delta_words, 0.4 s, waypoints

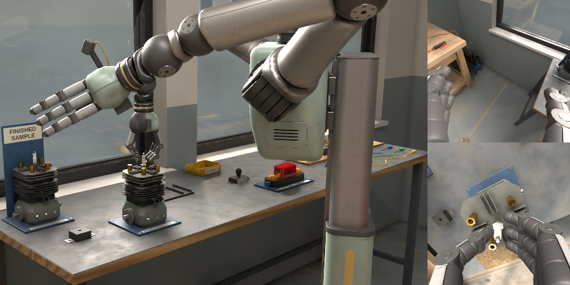R -212 441 1758, 0 100 0, 92 0 40, 17, tips 0 -18 145, 23 16 146, 0 16 147, -23 16 147. L -287 192 1106, -84 50 22, 25 0 97, 126, tips 0 76 145, 23 -74 147, 0 -74 147, -23 -74 147. Base. Camera 661, 0 22 98, 100 -1 0

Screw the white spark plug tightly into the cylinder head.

R left 1 up 1 away 1 ccw 51 close 1t500502500i500499500m500499500r500499500 L right 0i500500500m500500500r500500500 B500500500
